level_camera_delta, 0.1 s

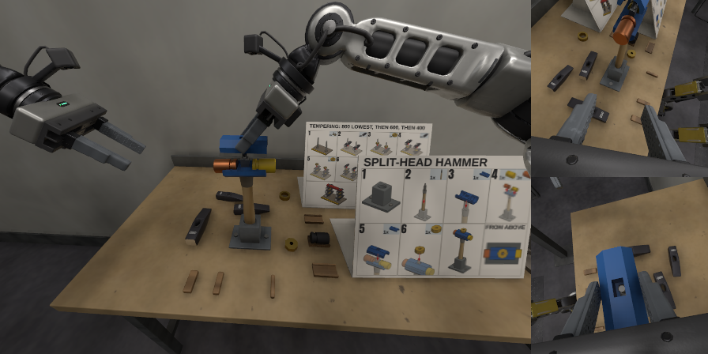R -41 143 333, -63 77 3, 6 0 100, 46. L -258 158 300, 70 70 10, 15 0 -99, 55. Base. Head -12 35. Camera 460, 0 58 82, 100 0 0

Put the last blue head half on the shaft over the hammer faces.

R500504499500500500490 L500500500 B500500500 E501500
